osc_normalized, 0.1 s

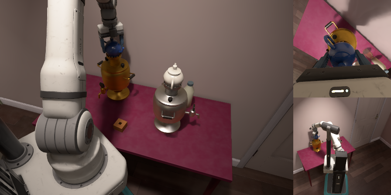R 474 397 309, 0 0 -100, 96 -28 0, 83. Base. Camera 8 -346 785, 50 53 -69, 73 -68 1

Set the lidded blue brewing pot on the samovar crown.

[-0.003, 0.002, -0.009, 0.000, 0.000, 0.000, -0.33, 0.000, 0.000, 0.000]
